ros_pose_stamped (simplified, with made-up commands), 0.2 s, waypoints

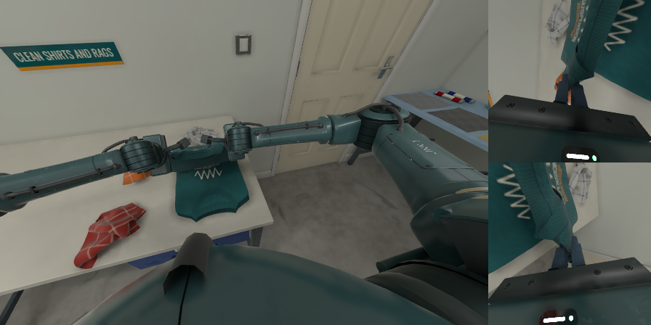R 576 -86 992, 76 1 -65, 65 0 76, 8. L 567 133 996, 75 -1 -66, -66 0 -75, 7. Base. Head -14 46. Camera 108 -20 1377, 68 -17 -72, -25 -97 0
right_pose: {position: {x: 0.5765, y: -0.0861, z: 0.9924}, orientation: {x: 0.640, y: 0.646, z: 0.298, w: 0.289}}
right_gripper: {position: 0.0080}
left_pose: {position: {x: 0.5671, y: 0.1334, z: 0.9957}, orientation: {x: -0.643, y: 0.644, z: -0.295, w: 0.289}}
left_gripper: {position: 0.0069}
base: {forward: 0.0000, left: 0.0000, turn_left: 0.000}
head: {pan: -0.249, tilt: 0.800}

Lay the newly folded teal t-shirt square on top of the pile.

right_pose: {position: {x: 0.5637, y: -0.0871, z: 0.9792}, orientation: {x: 0.638, y: 0.643, z: 0.305, w: 0.294}}
right_gripper: {position: 0.0052}
left_pose: {position: {x: 0.5544, y: 0.1324, z: 0.9826}, orientation: {x: -0.643, y: 0.640, z: -0.297, w: 0.297}}
left_gripper: {position: 0.0053}
base: {forward: 0.0000, left: 0.0001, turn_left: 0.000}
